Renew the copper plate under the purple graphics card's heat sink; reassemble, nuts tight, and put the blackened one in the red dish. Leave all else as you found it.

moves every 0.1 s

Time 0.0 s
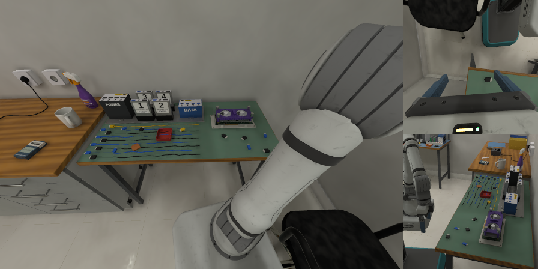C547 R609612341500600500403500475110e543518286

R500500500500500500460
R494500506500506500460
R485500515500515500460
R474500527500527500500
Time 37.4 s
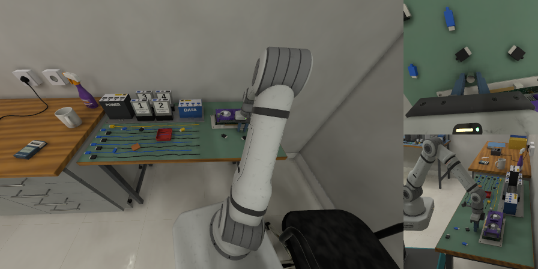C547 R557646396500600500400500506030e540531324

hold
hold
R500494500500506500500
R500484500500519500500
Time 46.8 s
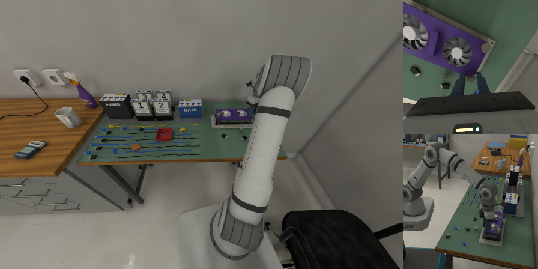C547 R573628413500600501587500549026e546536330

hold
hold
R500500500499498500474
R500500500499495500500
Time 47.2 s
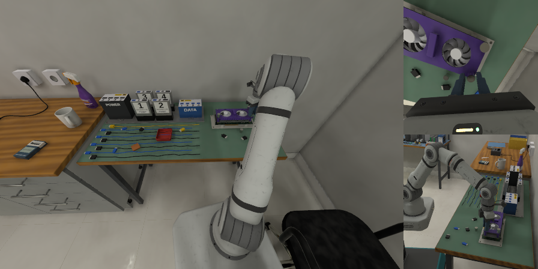C547 R573628413500600501588500548026e546536330

R500500500500483500500
R500499500501468500500
R500499499500456500500
R500499499500449500500
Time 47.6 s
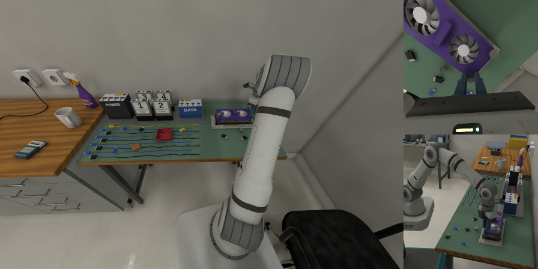C547 R573628413500600501562500579017e546536330

R500499499500446499500
R500499499500445499500
R500499500500445500500
R500499500500445500500
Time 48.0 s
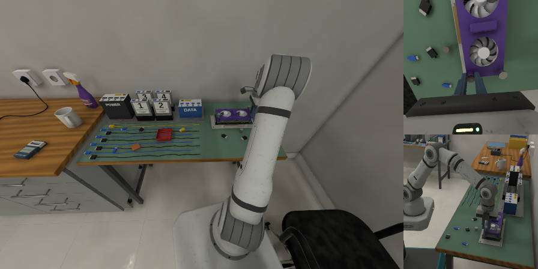C547 R573628413500600501489499599017e546536330

R500499500500445500500
R500499500500445500500
R500499500500445500500
R500499500500445500500
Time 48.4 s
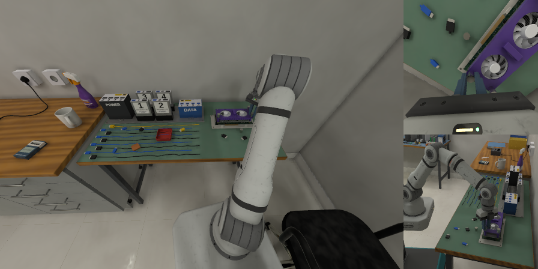C547 R573628413500600501422499563017e546536330

R500499500500445499500
R500499500500445499500
R500499500500445499500
R500499500500445499500
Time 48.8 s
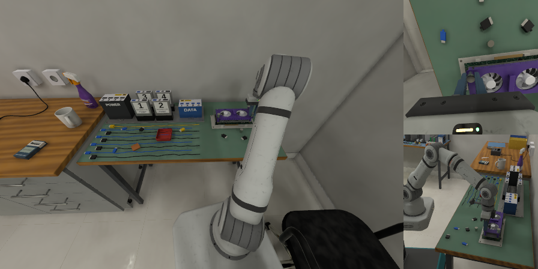C547 R573628413500600501401500490017e546536330

R500499500500445499500
R500499500500445499500
R500499500500445500500
R500499500500445500500
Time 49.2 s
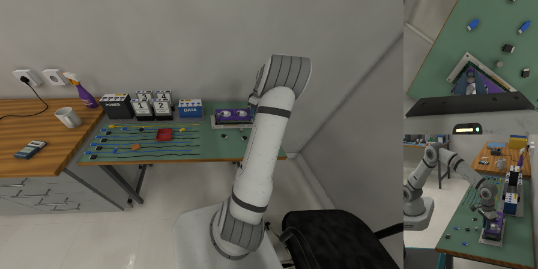C547 R573628413500600500437500423017e546536330

R499499500500445500500
R499499500500445500500
R499499500501445500500
R499499500501445500500
